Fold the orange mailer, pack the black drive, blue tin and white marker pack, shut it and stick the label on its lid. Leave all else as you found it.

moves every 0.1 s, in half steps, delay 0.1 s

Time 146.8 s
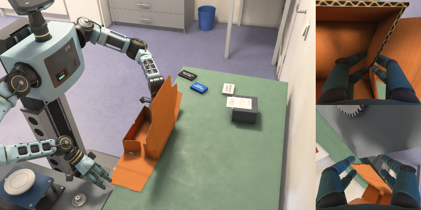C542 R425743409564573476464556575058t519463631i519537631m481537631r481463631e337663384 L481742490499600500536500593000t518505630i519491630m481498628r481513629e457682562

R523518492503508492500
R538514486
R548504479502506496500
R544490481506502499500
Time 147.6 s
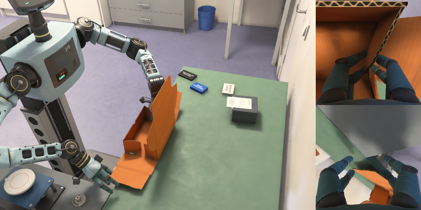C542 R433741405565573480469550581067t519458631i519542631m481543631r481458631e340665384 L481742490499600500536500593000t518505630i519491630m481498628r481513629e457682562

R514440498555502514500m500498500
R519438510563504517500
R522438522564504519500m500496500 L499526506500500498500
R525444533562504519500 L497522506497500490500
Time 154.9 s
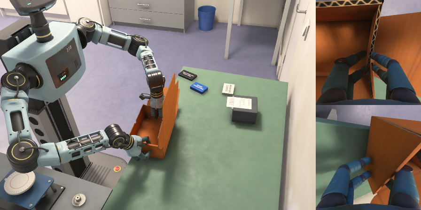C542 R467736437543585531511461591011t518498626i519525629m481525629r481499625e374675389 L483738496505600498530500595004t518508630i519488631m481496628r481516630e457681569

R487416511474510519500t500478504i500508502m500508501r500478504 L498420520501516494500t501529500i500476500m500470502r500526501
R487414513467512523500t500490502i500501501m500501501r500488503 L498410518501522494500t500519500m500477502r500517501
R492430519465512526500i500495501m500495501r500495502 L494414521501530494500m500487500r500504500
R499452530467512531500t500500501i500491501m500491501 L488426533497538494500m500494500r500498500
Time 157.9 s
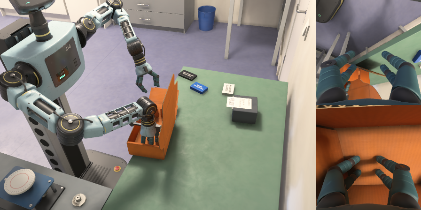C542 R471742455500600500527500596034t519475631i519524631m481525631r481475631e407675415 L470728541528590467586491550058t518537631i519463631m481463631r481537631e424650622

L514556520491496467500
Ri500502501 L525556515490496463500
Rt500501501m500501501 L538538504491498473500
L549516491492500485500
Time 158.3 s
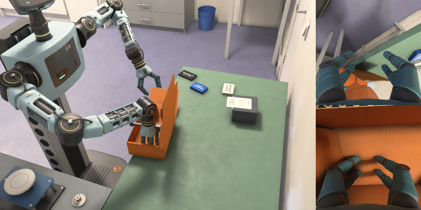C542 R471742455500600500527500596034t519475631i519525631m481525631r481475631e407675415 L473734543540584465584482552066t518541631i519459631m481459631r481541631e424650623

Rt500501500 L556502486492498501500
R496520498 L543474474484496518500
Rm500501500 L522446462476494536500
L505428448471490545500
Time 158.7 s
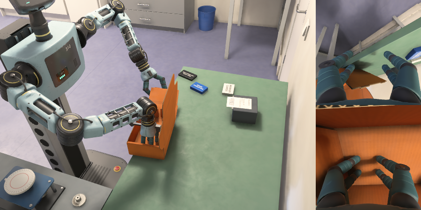C542 R471742455500600500528500596033t519475631i519525631m481525631r481475631e407675415 L480736542544581461582481553067t518542631i519458631m481458631r481542631e426653622

L497426437473486549500
L492432427477484550500
L492440421481480548500
Rt499501501 L495450415488476541500
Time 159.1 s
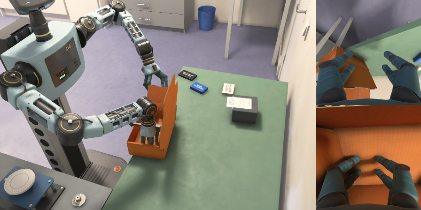C542 R471742455500600500528500596034t519475631i519525631m481525631r481475631e407675415 L481725533525583451579511560068t518542631i519458631m481458631r481542631e428654620

L501458414496472534500e561544454
L508466410503470526500e571546441
L512474409506468523500
Ri500502500 L514484405510466517500
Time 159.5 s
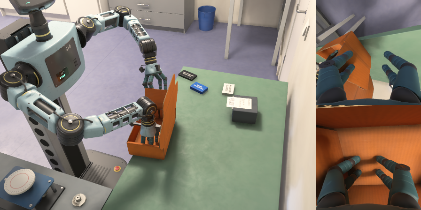C542 R471742455500600500528500596033t519475631i519525631m481525631r481475631e407675415 L480718521515585450567528568068t518542631i519458631m481458631r481542631e437661614

Rt500501500 L516494403513466511500m500499500
Rr500500501 L512506403520462504500
Ri500502501 L506518406527460495500
L495538417534458483500m500497500
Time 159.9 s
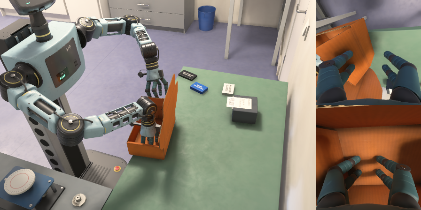C542 R471742455500600500528500596034t519475631i519525631m481525631r481475631e407675415 L483716505516590459549529582067t518542631i519459631m481460631r481542631e449668600

Rr500499501 L487556430535458472500i500496500m500499500
L485572452528464461500i500495501
Rm500500501 L487578472519474454500i500495501
L491562489510486461500i500496501
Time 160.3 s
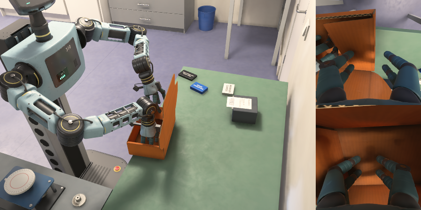C542 R471742455500600500528500596034t519475631i519525631m481526631r481476631e407675415 L482724494532593481531509595066t518542631i519459631m481457631r481542631e457675581

hold
Rt500500501
Li500501500
Rr500498501
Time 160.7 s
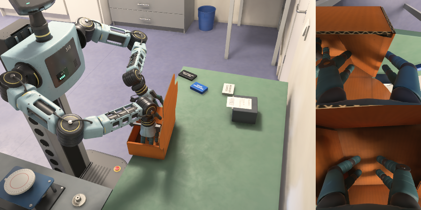C542 R471742455500600500528500596033t519475631i519525631m481526631r481476631e407675415 L481731493548587487526500597071t518542631i519455631m481457631r481542631e456679576

Rt500499500r500498500 Li500502500
Li500503500
L500504500t500495500i500499500m500505500r500495500
Rr500498500 L502508502498502504500
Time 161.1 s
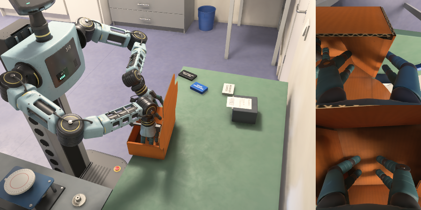C542 R471742455500600500528500596033t519475631i519525631m481525631r481476631e407675415 L481731493549586487526500597070t518542631i519455631m481457631r481542631e456679576

Rm500500501 L505514507493504505500t500495500m500505500
Rr500498501 L507516509489506509500t500495500m500505500r500495500
L507516511487508509500t500495500m500505500r500495500
L507514511487508509500t500495500m500505500r500495500
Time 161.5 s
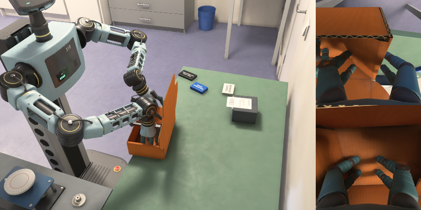C542 R471742455500600500528499596034t519475631i519525631m481525631r481475631e407675415 L481732494546587483527504596066t518536631i519454631m481462631r481537631e456679579

L507514511487508509500t500495500m500505500r500495500
L507512509487508509500t500495500i500501500m500505500r500495500
Ri500503501 L507510511487508509500t500495500i500501500m500505500r500495500
L507508509487506509500t500495500i500501500m500505500r500495500
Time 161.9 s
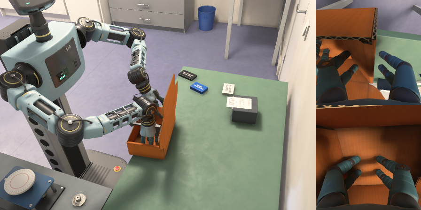C542 R471742455500600500528499596034t519475631i519525631m481525631r481475631e407675415 L482734495541588475531512594062t518530631i519452631m481468631r481532631e454679585

L505508509487506509500t500495500i500501500m500501500r500495500
L507506509487506509500t500495500m500501500r500495500
L505506509487508509500t500495500m500501500r500494500
Rm500501500 L507504509487508509500t500495500m500501500r500494500
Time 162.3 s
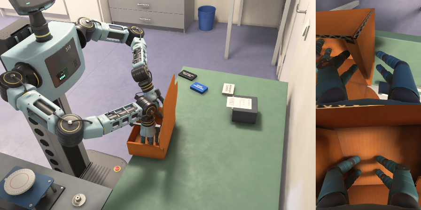C542 R471742455500600500528499596034t519475631i519525631m481525631r481475631e407675415 L483735496536587467534521592056t518524631i519452631m481466631r481526631e452678589

L505504507487508509500t500495500i500501500m500501500r500494500
Rt500500501 L505504507487506509500t500495500m500500499r500494499
Ri500503501 L504502504487506509500t500495500m500500499r500494499
L504502504487506509500t500495500r500495500
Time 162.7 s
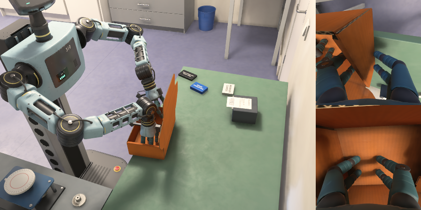C542 R471742455500600500528500596034t519475631i519525631m481525631r481475631e407675415 L483736497530586459536529588051t518518631i519451631m481463632r481520631e450677593

Rr500497501 L504500504487508509500t500495500m500501500r500496500
L504498504489506507500t500495500i500502500m500501500r500496500
L504494502493504505500t501500500r500496500
L502488500496502504500t500501500m500501500r500496500
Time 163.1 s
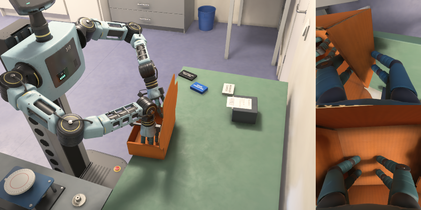C542 R471742455500600500528500596034t519475631i519525631m481525631r481475631e407675415 L484736498525585453538536585048t518513631i519450631m481461631r481515631e449675596

Ri500503501 L500484500r500496500
Rm500500501 L500484500t500499500i500503501r500499500
Lt500489496i500520501m500518498r500485493
L500494498t500480490i500538497m500534492r500471483
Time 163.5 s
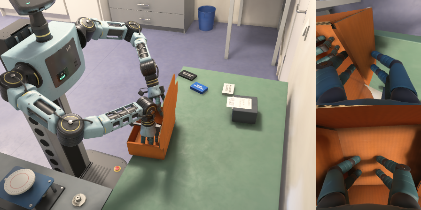C542 R471742455500600500528500596034t519475631i519525631m481525631r481475631e407675415 L484734498523584451538539584049t518514631i519449630m481461631r481513632e449674597

Rr500497501 Lt500475485i500549490m500542485r500463474
L499500494i500537491m500533487
L497502492t500478489i500524491m500532485r500467477
Ri500505501 L497512492t500479489
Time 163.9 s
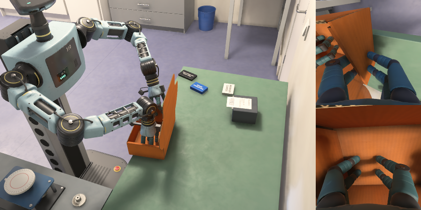C542 R471742455500600500528500596034t519474631i519524631m481524631r481474631e407675415 L484734499523584451537539584015t518504627i519473631m481477629r481504628e449674597

L497522492e503502494
Rm500502500 L497530492i500525491
Rr500499500 L497538492
L495540489i500532488m500534484
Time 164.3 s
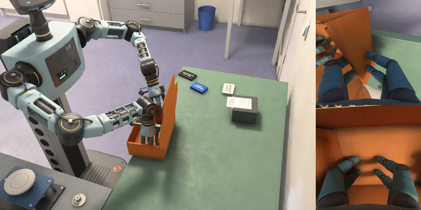C542 R471742455500600499528500596034t519474631i519525631m481524631r481474631e407675415 L484735499523584450538539584014t518501627i519471631m481475630r481501628e449674597

Rt500501500 L495540489
Rm500502501
Rt500502500i500505501 L495538487
Rr500500501
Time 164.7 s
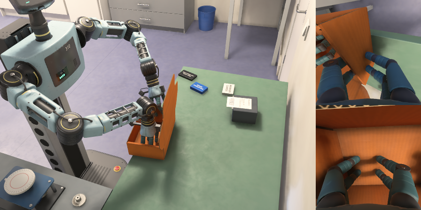C542 R471742455500600499528501596034t518474631i519525631m481524631r481474631e407675416 L485735499524583449538541583014t518499626i519469631m481473630r481500627e449674597

Rm500503501r500501500
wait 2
L494520485
L494504485
L494490485
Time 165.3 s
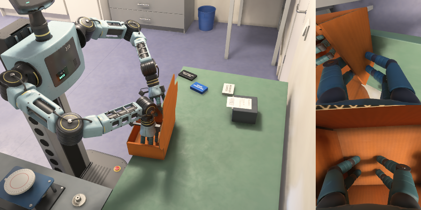C542 R471742455500600500528500596034t518475631i519525631m481525631r481474631e407675415 L485735499523582449538541583014t518499626i519469631m481473630r481499627e449674598

L494478485
Rr500501500 L494472485
Rt501502500i500504502 L494468485
L493474487
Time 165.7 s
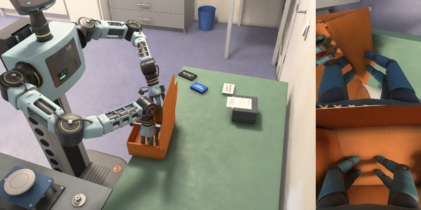C542 R471742455500600500528500596034t518474631i519525631m481524631r481474631e407675415 L484734499523584451537539584014t518501628i519471631m481475630r481501628e449674597

hold
Rm500505502 L497486490
Ri500507503m500506502
Rt499501500 Lt500481487i500531488r500470475
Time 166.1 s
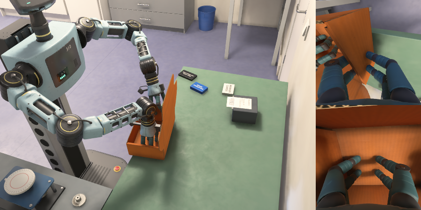C542 R471742455500600502527498596031t519476631i519523630m481523630r481475631e406675414 L484732499523585452537538585014t518501628i519471631m481475630r481501628e450673597

Ri500508503m500507502 L497490492
Rt499500499
Ri500509503m500508502
Rt500499500m500508503
Rt500499501m500509503
Rt500499501i500510504 Lt500485491i500524493m500527490r500476483
Rm500510503 L497494492t500495497i500508498m500509497r500491495
Ri500511504 L497500492t500501500i500499500m500499500r500501500
Rm500511503 L497504492t500503500i500497500m500497500r500503500
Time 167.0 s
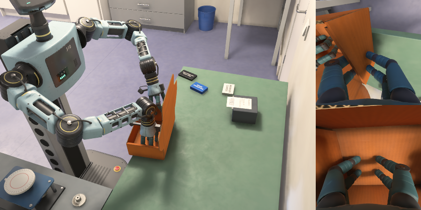C542 R471742455500600503528497596032t518476631i519523631m481523631r481475631e406675414 L484732499523585452538538585015t518502628i519471631m481475630r481502629e450673597

L499508492t500503499i500494500m500494500r500503499
Rt500498500i500510502 L499516494t500517501i500492500m500491501r500517500
Rr500499500 L498522496t500520501i500493500m500495501r500520500
Rm500507501 L500526498t500521501i500494500m500500501r500521500
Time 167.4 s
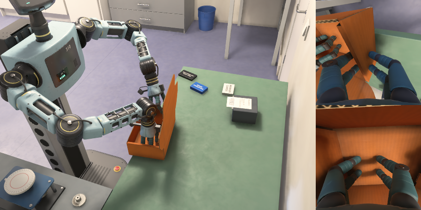C542 R471742455500600502528498596032t518477631i519525632m481526632r481476631e407675415 L484732498523584451538539584029t518510629i519464631m481470630r481510630e449673597

Rt501498500i500509501 L500524500t500507501m500505500r500509500
R498520500 L500524500t500499501i500499500m500508500r500501501
Rm500505501r500498501 L502526500i500501500m500508500r500497501
Rt500498501m500505501 L502520500i500504500m500509500
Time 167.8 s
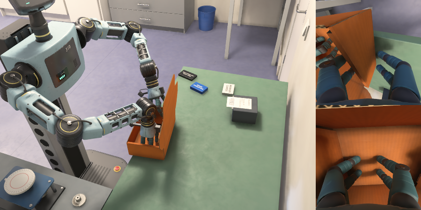C542 R471742454500600502528498596034t519475631i519526632m481527632r481476631e407675415 L484736497523584450538539584052t518526631i519458631m481470631r481527630e449675596

Rr500497501 Li500508500m500508499
Rm500504500 Li500510500m500508499r500499500
Ri500508501 Li500511500m500507499
Li500511500m500507499
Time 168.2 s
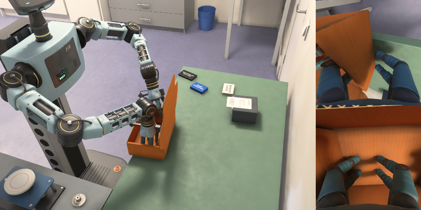C542 R471742454500600501528499596034t519475631i519526632m481527632r481476631e407675415 L484738497523584450538539584044t518524631i519464631m481474631r481525631e449676596

Rm500503501
Rm500502501 Lt500495500i500500499m500503500r500495500
Rr500496501 Li500499500m500501500
Lt500495500m500500499r500495500
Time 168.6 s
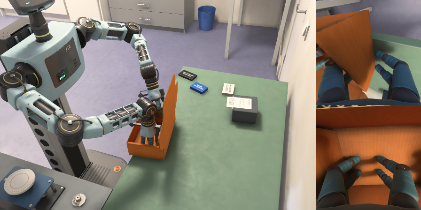C542 R471742454500600501528499596034t519475631i519526631m481527631r481476631e407675415 L484738497523584450538539584036t518524631i519471631m481476631r481524631e449676596

Ri500507501m500501500 Lt500495500m500500499r500495500
L500502500t500495500m500501500r500495500
Lt500495500m500501500r500495500
Rm500500501r500496501 Lt500495500m500501500r500495500
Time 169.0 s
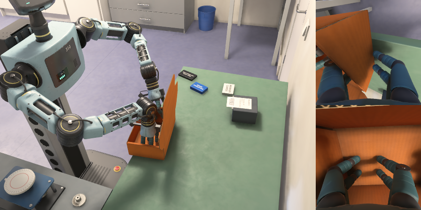C542 R471742455500600500528500596035t519475631i519526631m481527631r481476631e407675415 L484738498523584451538539584031t518516631i519469631m481474631r481518631e449676596

Rt499498501 Lt500495500m500501500r500495500
Lt500495500r500495500
Rt499499501m500500501 Lt500495500r500495500
Ri500506502m500500501 Lt500501500m500501500r500495500
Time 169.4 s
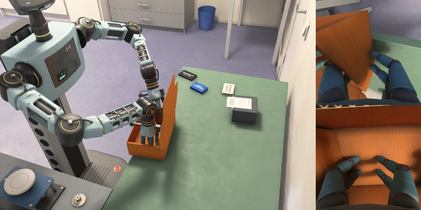C542 R471742455500600500528500596036t519474631i519527631m481526631r481475631e407675415 L484738498523584451538539584026t518511631i519469631m481474631r481512631e449676596

Ri500505502r500496501 Lt500495498i500509498m500509498r500493497
Rm500500501 Lt500485492i500525492m500525491r500479488
Ri500504501r500497501 Lt500476486i500539484m500538482r500468478
Rt499500501m500499500 Lt500475484i500542480m500541478r500465474
Lt500476485i500541481
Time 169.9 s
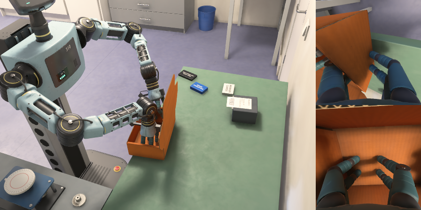C542 R471742455500600501528500596037t519474631i519527632m481526631r481474631e407675415 L484738498523584451538539584020t518508630i519472631m481476631r481508630e449676596

Rt499501501i500503501
Lt500477486
hold
Ri500502501
Rt500501500m500498500r500498501
hold
Ri500501501
Rt500502500 L500494498
Ri500501500 L500488498
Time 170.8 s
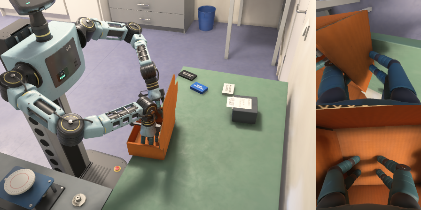C542 R471742455500600500528500596036t519474632i519527632m481526631r481474631e407675415 L484738498523584451538539584020t518508630i519472631m481476631r481508630e449676596

Ri500500501r500499500 L500482498
Rt499502499i500499500m500497499 L500476498
Rm500497500 L498478500i500536483m500537480
Li500531485m500533482r500466475
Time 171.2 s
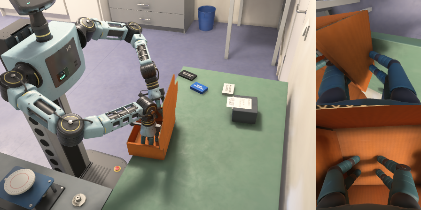C542 R471742455500600501528499596036t519474632i519526631m481525631r481473632e407675415 L484737498523584451538539584014t518508630i519478630m481480630r481508630e449675596

Rt500501500 Li500521490m500528484
Rm500499500r500502500 L498488500
hold
Rt501500500m500500501r500503500
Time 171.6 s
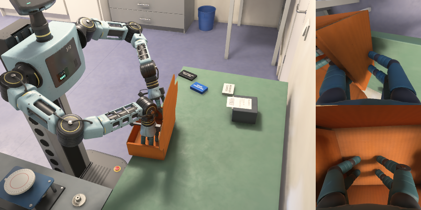C542 R471742455501600501528499596033t518476631i519525631m481524631r481472631e407675415 L484736498523585453537538585006t518506629i519484628m481485629r481506629e449675596

hold
Rr500504500
Ri500500502
Rm500501501r500505500
L500494500
Rt500499500r500506500 L498504500
Rm500501501 L498514500
